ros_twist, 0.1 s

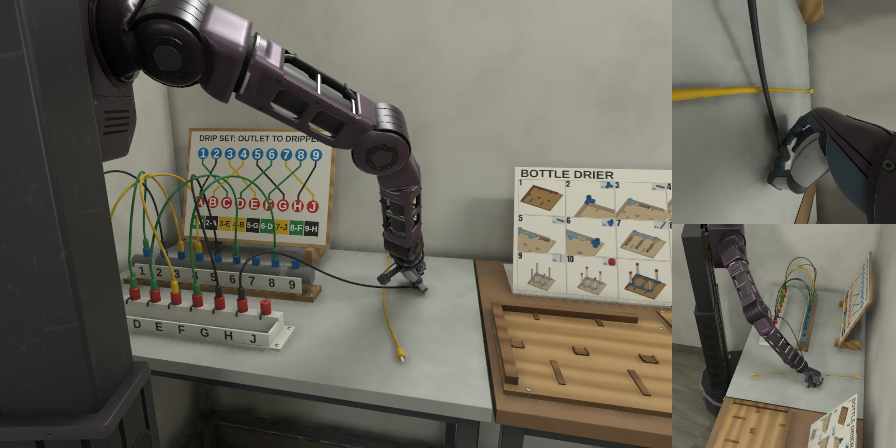R 421 -555 1, 14 -54 -83, 97 24 0, 10, tips 15 23 90, 15 56 91, 6 36 63, -8 33 55, -18 33 50. Base. Camera -514 -352 420, 96 -1 -27, -1 -100 -1

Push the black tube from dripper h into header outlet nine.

twist: {linear: {x: 0.003, y: 0.003, z: -0.001}, angular: {x: 0.00, y: 0.00, z: 0.00}}
gripper: {position: 0.005}
thumb: {thumb_x: 0.000, thumb_y: 0.000, thumb_z: 0.000}
index: {index_x: 0.000, index_y: 0.000, index_z: 0.000}
middle: {middle_x: 0.000, middle_y: 0.000, middle_z: 0.000}
ring: {ring_x: 0.000, ring_y: 0.000, ring_z: 0.000}
little: {little_x: 0.000, little_y: 0.000, little_z: 0.000}
cmd_vel: {linear: {x: 0.000, y: 0.000}, angular: {z: 0.00}}
